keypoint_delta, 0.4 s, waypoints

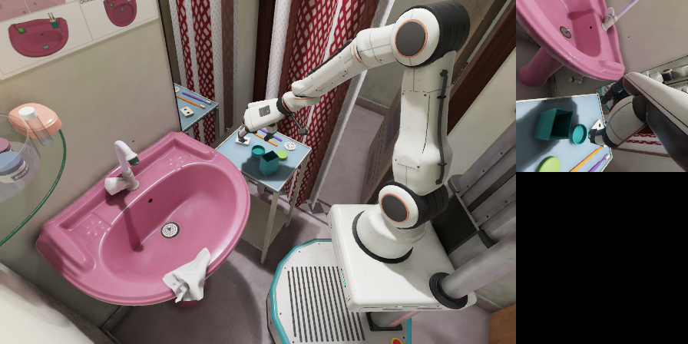R 40 751 822, -8 94 34, -98 -2 -18, 47, tips 22 19 177, 22 114 178, 9 62 105, -14 57 94, -30 55 85. Base. Camera 1572, 5 75 65, 100 -7 0

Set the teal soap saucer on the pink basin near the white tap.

R519542532511499496510501506t500500500i500500500m499500500r500500500l500500499 B500500500
